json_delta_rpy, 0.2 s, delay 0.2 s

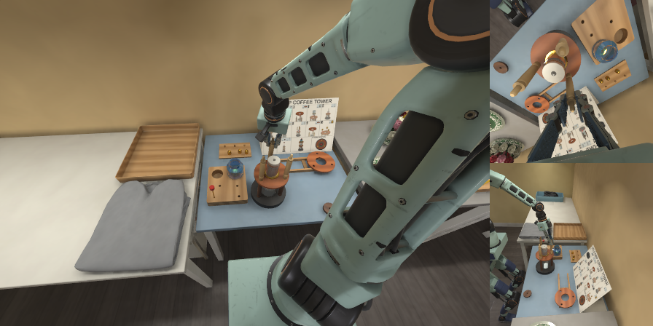R 493 -17 288, 31 -13 -94, 38 92 -1, 19. Base. Camera -3 129 762, 64 -5 -76, -8 -100 0

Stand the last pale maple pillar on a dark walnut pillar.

{"arm": {"position": {"x": 0.0, "y": 0.0, "z": -2.6}, "grip": 0.09}}
